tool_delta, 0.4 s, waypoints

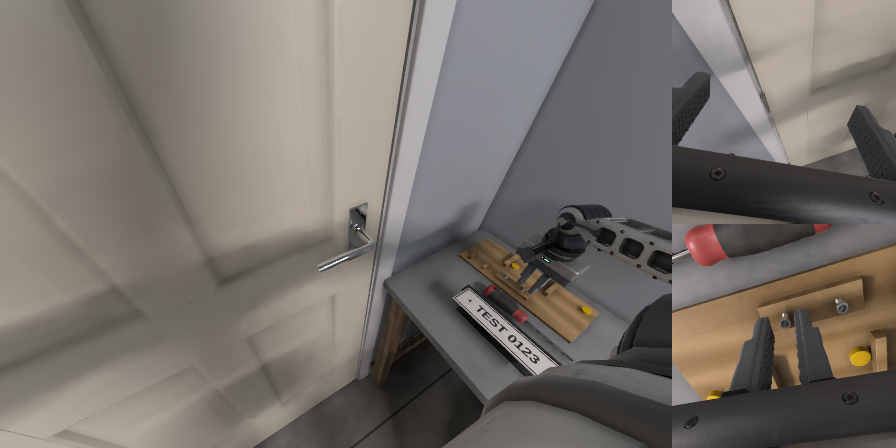R 477 519 364, 0 100 0, -45 0 89, 18. L -480 39 -115, -23 54 81, 96 28 8, 110. Base. Head -26 41. Camera 1365, 0 66 75, 100 0 0

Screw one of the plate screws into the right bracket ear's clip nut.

R500500505500500500500 E501500
